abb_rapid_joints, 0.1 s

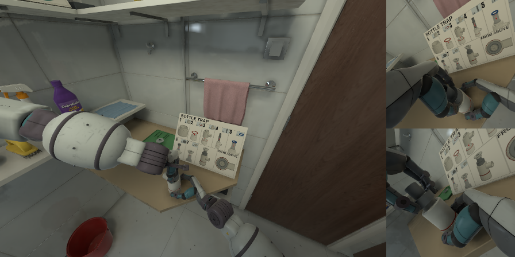R joints 33 24 -44 109 -142 22 -116, 573 154 25, -2 95 -30, 100 3 1, 58, tips 23 19 153, 31 96 155, 7 98 155. L joints 129 51 -125 135 40 -71 103, 575 159 139, -1 1 -100, -100 -9 1, 45, tips 21 -21 153, 34 -87 154, 9 -86 154. Torso joints 461. Base. Camera 212 12 657, 81 11 -57, 14 -99 0
T_ROB_R: MoveAbsJ [33.3,24.1,-44.1,109.2,-142.3,21.7,-115.6], vmax, fine, tool0;
T_ROB_R: g_MoveTo 57.8;
T_ROB_R: Set_thumb [22.9,18.7,152.8];
T_ROB_R: Set_index [30.9,96.2,154.9];
T_ROB_R: Set_middle [6.8,97.6,154.7];
T_ROB_L: MoveAbsJ [129.0,51.1,-125.2,135.4,40.0,-71.3,103.1], vmax, fine, tool0;
T_ROB_L: g_MoveTo 44.8;
T_ROB_L: Set_thumb [20.8,-21.4,153.3];
T_ROB_L: Set_index [33.7,-86.9,154.3];
T_ROB_L: Set_middle [8.8,-86.3,154.0];
Set_torso [461.2];
Set_base [0.0,0.0,0.0];

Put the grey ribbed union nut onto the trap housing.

T_ROB_R: MoveAbsJ [33.5,24.1,-44.2,109.0,-142.2,21.7,-115.8], vmax, fine, tool0;
T_ROB_R: g_MoveTo 43.3;
T_ROB_R: Set_thumb [21.9,55.0,144.2];
T_ROB_R: Set_index [29.8,73.0,150.2];
T_ROB_R: Set_middle [6.1,85.1,151.6];
T_ROB_L: MoveAbsJ [133.3,56.7,-129.9,133.6,41.1,-49.8,77.7], vmax, fine, tool0;
T_ROB_L: g_MoveTo 30.0;
T_ROB_L: Set_thumb [21.3,-40.6,150.3];
T_ROB_L: Set_index [32.7,-78.0,152.5];
T_ROB_L: Set_middle [8.3,-77.9,152.1];
Set_torso [460.0];
Set_base [-0.1,0.0,0.0];
